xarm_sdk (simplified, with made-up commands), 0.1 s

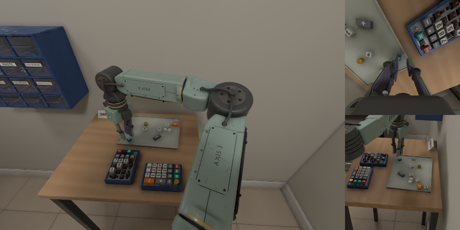R 696 145 61, -1 0 -100, -76 65 1, 21. Base. Camera 242 -8 510, 78 -7 -62, -10 -100 0
arm.set_servo_cartesian([696.4, 145.3, 61.0, 179.5, -0.3, -130.2])
arm.set_gripper_position(149)
base.move(0.0, 0.0, 0.0)

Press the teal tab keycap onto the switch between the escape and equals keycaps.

arm.set_servo_cartesian([711.1, 141.9, 49.0, 179.9, 0.0, -135.7])
base.move(0.1, 0.1, 0.0)
